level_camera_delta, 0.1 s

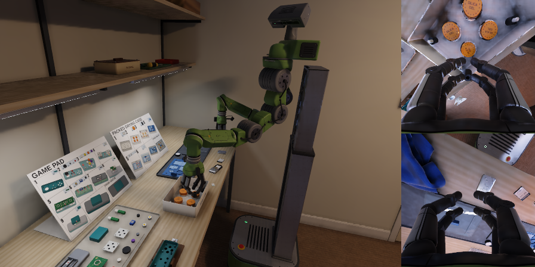R 165 616 1613, 0 100 0, 11 0 -99, 21, tips 18 -18 147, 18 18 147, -18 18 147, -18 -18 147. L -13 628 928, 1 100 1, 87 -1 49, 7, tips 18 11 147, 18 -12 146, -18 -14 147, -18 14 147. Base. Camera 730, 1 35 94, 100 -3 0

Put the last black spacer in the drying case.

R500500500500500500501t500500500i500500500m500500500r500500500 L499510499499500501499t500501500i500500500m500517492r500481492 B500500500
